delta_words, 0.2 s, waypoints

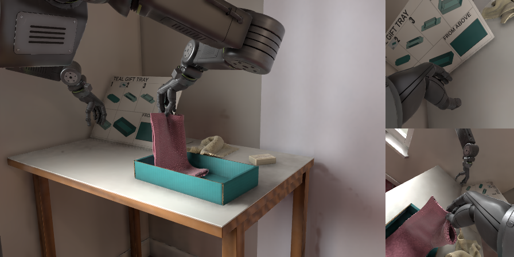R -78 163 997, -7 100 4, -77 -8 63, 0, tips 13 43 100, 18 49 106, 3 48 105, -11 42 102, -23 43 92. L -360 230 1251, -5 100 -7, -53 -9 -84, 44, tips 13 -11 104, 17 -68 105, 3 -68 105, -11 -68 103, -24 -69 91. Base. Camera 1082, 0 20 98, 100 1 0

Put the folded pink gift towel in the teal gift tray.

R left 13 down 19 away 9 tipaway 0t506530475i498472485m501487493r500500500l500500500 L right 0 open 1t500500500i500499500m500500500r500500500l500500500 B500500500
